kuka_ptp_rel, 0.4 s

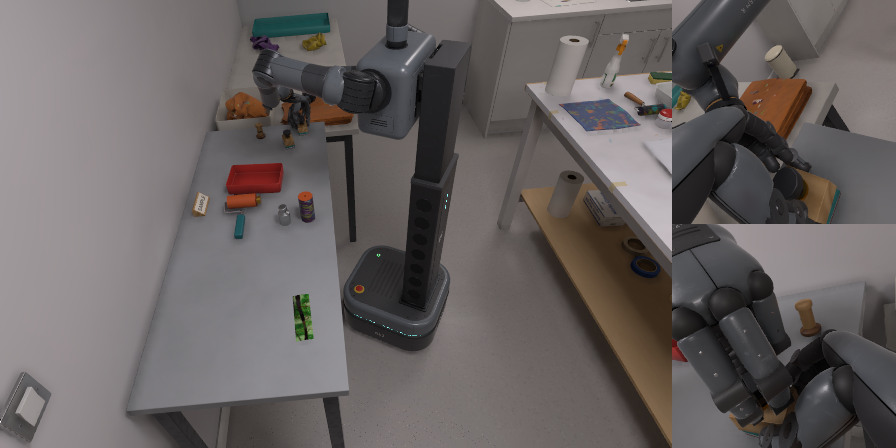R joints 25 40 -24 75 108 -71 -16, 538 -152 908, -50 65 -57, 79 61 0, 34, tips 17 16 124, 25 67 125, 6 67 124, -14 43 56. L joints 98 21 -126 73 -1 26 93, 521 -141 948, 0 0 -100, 5 100 0, 41, tips 17 -18 123, 26 -75 125, 6 -76 125, -13 -41 61. Torso joints 747. Base. Camera -394 1221 1873, 36 -62 -69, -89 -45 -6

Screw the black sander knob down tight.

R: GRIP(19.1)
L: PTP_REL {A1 13.36, A2 -4.94, A3 -9.21, A4 17.69, A5 16.90, A6 -33.92, A7 29.92}
L: GRIP(41.9)
L: SET_ring({ring_x 0.1, ring_y 1.6, ring_z 1.4})
